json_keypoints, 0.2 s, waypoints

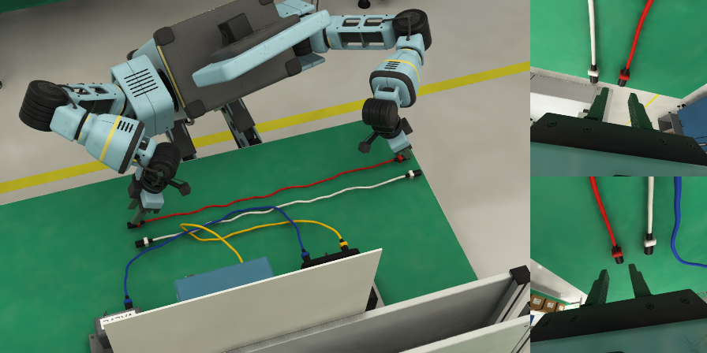R 374 -405 59, -11 -46 -88, 97 -24 0, 36. L 555 313 62, 11 46 -88, -97 23 0, 36. Base. Camera 1422 -661 1712, -49 30 -82, 51 86 1
{"right": {"points": [387.6, -350.5, 165.0, 347.4, -398.6, 58.9, 401.5, -411.9, 59.1]}, "left": {"points": [540.8, 257.8, 167.7, 527.5, 319.6, 62.0, 581.7, 306.6, 62.3]}, "base": [0.0, 0.0, 0.000]}

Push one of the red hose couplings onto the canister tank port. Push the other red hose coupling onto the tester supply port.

{"right": {"points": [390.5, -351.7, 142.4, 350.2, -399.4, 36.2, 404.3, -412.2, 35.9]}, "left": {"points": [539.4, 256.5, 142.7, 525.9, 318.4, 37.1, 580.0, 305.4, 37.2]}}
